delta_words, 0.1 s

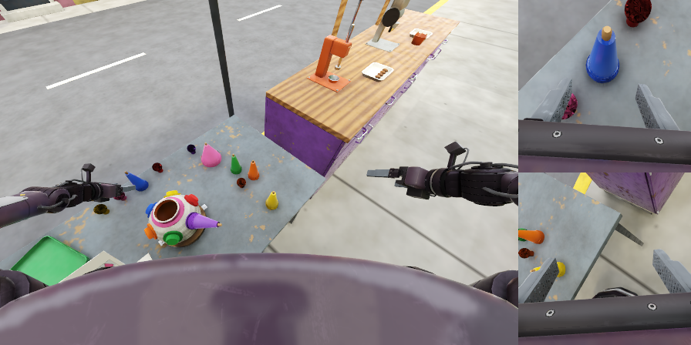R 399 469 276, -26 80 54, 92 37 -10, 110. L -597 674 356, 6 82 57, 99 0 -11, 74. Base. Head 0 57. Camera 1559, 0 84 54, 100 0 0

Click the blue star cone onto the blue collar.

R down 1 away 1 tipaway 0 L right 1 down 21 away 27 tipaway 0 B500500500
